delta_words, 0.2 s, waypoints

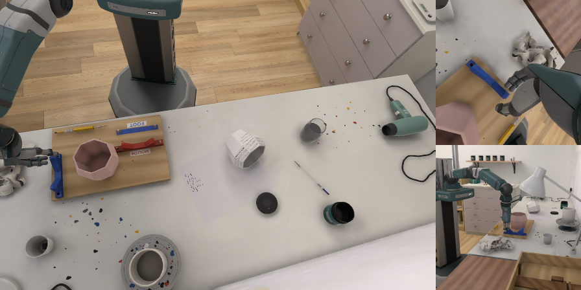R -441 808 275, 59 78 21, -76 63 -20, 44, tips 15 17 124, 21 76 125, 4 76 125. Base. Camera 891, 11 91 39, 99 -12 0

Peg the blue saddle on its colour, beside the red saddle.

R down 20 tipaway 0t500500500i500501500m500501500
